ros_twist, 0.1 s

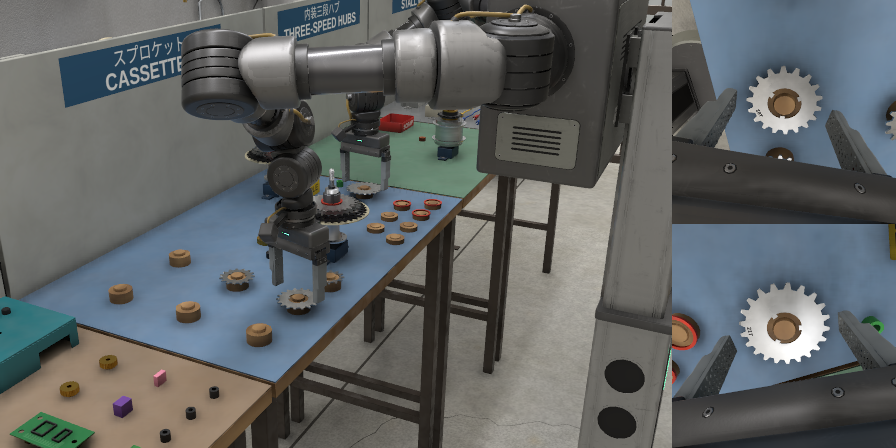R 559 -336 41, 0 0 -100, 99 -15 0, 101. L 416 235 46, 0 0 -100, 97 -25 0, 89. Base. Camera -190 1253 648, 43 -82 -38, -89 -46 0

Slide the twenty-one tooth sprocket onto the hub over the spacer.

right_twist: {linear: {x: 0.000, y: -0.002, z: -0.021}, angular: {x: 0.00, y: 0.01, z: 0.28}}
right_gripper: {position: 0.101}
left_twist: {linear: {x: 0.000, y: 0.000, z: 0.000}, angular: {x: 0.00, y: 0.00, z: 0.00}}
left_gripper: {position: 0.089}
cmd_vel: {linear: {x: 0.000, y: 0.000}, angular: {z: 0.00}}
